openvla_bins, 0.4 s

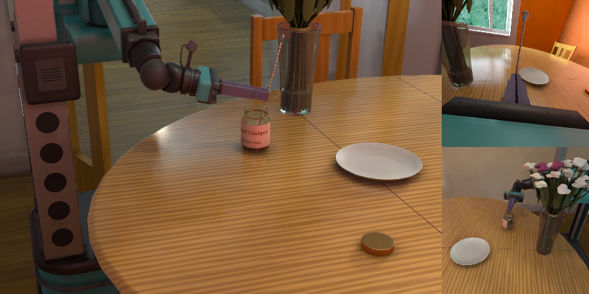R 105 -129 1569, 98 16 14, 6 42 -91, 3. Camera 686, -1 -91 -42

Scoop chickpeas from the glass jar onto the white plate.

137 125 127 125 108 170 0
